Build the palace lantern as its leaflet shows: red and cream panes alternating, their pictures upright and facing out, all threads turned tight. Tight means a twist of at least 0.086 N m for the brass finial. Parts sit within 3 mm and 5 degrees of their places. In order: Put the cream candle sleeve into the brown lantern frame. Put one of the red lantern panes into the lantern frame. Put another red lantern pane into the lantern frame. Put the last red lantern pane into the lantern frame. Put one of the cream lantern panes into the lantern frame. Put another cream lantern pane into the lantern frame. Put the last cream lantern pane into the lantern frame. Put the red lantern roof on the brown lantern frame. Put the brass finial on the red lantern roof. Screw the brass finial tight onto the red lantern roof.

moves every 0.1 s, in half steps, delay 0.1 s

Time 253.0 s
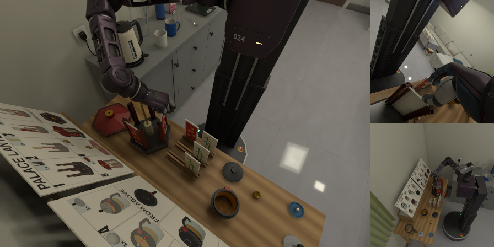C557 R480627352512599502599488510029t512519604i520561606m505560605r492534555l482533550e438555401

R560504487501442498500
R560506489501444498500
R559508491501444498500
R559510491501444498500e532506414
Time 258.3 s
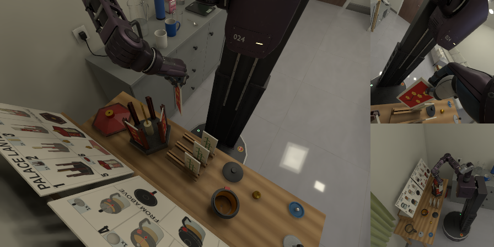C557 R488597357514599504595485527000t513533604i520545605m506545605r491535547l482535543e438542408

R452494534500558500500
R452494534500558500500
R453494532500558500500
R453494532500558500500
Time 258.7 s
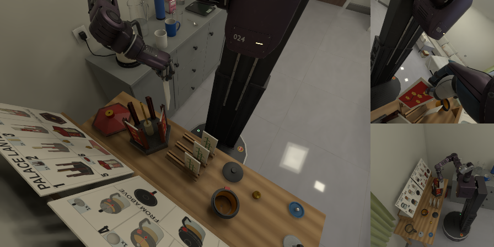C557 R478596363515599498598485487000t513533604i520545605m506545605r491535547l482535543e440549431

R452496529502558501500
R450496527502558501500
R449494522501560502500
R447494516499558502500e541542564
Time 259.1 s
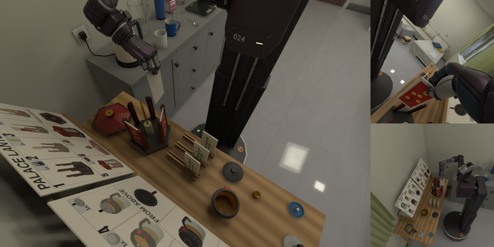C557 R468595369513599493585485449000t513533604i520545605m506545605r491535547l482535543e448557449

R443496508499558502500e536536548
R440496499500558500500e528524538
R443504495500552500500
R454514493500542500500
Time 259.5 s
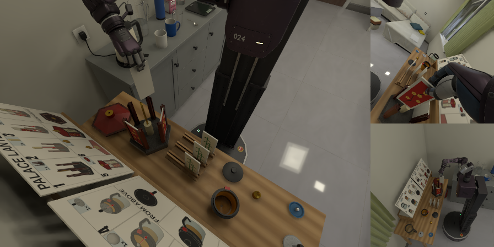C557 R456594371509599488558485420000t513533604i520545605m506545605r491535547l482535543e453562456

R471518493499528502500
R487514496501514502500
hold
hold
